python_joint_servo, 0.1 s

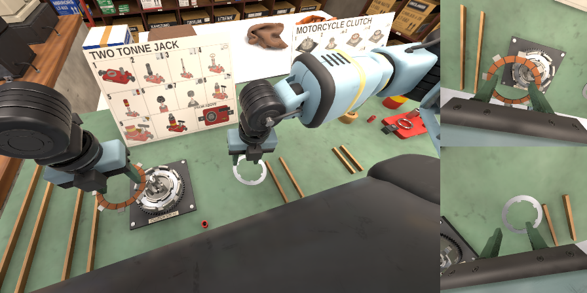R joints 125 43 -104 127 -95 79 -83, 396 -160 69, 0 1 -100, -22 -97 -1, 50. L joints 135 42 -103 128 95 -81 85, 399 158 130, 0 1 -100, 2 -100 -1, 64. Torso joints 346. Base. Camera 202 -22 484, 53 -16 -83, -30 -95 0
right.servo_j([2.174, 0.753, -1.807, 2.222, -1.654, 1.381, -1.446])
right.gripper.move(0.050)
left.servo_j([2.358, 0.739, -1.804, 2.226, 1.665, -1.420, 1.482])
left.gripper.move(0.064)
torso.move(0.346)
base.move(0.000, 0.000, 0.000)

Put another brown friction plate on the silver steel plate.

right.servo_j([2.171, 0.803, -1.828, 2.234, -1.671, 1.378, -1.470])
left.servo_j([2.348, 0.597, -1.782, 2.135, 1.680, -1.413, 1.515])
left.gripper.move(0.068)
torso.move(0.342)
